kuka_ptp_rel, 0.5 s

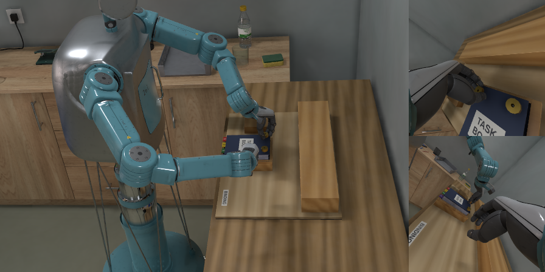R joints 64 60 -77 85 135 -52 -81, 474 -234 1001, 7 34 -94, 19 92 35, 21, tips 15 29 125, 24 64 126, 6 65 125. L joints 73 0 -95 69 42 -101 126, 510 38 934, 0 0 -100, -59 -81 0, 17, tips 16 -32 125, 24 -62 126, 7 -65 126. Torso joints 400. Base. Camera 599 -1634 2138, -15 80 -58, 99 11 -10

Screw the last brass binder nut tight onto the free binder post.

R: PTP_REL {A1 -0.08, A2 -0.17, A3 0.00, A4 -0.31, A5 0.06, A6 -0.08, A7 -0.17}
R: GRIP(21.2)
L: PTP_REL {A1 6.34, A2 18.93, A3 -9.60, A4 21.26, A5 -5.67, A6 37.69, A7 -40.02}
L: GRIP(0.0)
L: SET_thumb({thumb_x 0.7, thumb_y -16.8, thumb_z -5.3})
L: SET_index({index_x -1.1, index_y 7.3, index_z -3.1})
L: SET_middle({middle_x -1.0, middle_y 6.9, middle_z -4.0})
